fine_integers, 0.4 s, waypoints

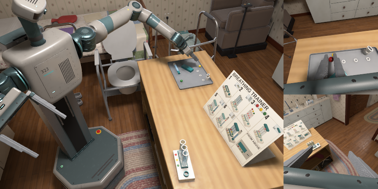R 482 -264 1251, 74 27 -62, 12 -95 -28, 128. L 442 887 848, 41 50 -76, 77 -63 0, 18. Base. Camera 975 -360 1780, -48 53 -70, 79 61 -7
48245,-26380,125128,-25799,141,-11747,12800,44249,88652,84751,-24414,-11535,-8903,1762,0,0,0

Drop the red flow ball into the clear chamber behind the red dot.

48272,-26347,125133,-25795,143,-11730,12800,50865,73166,86855,-25979,-9142,-9469,1564,8,-16,-4
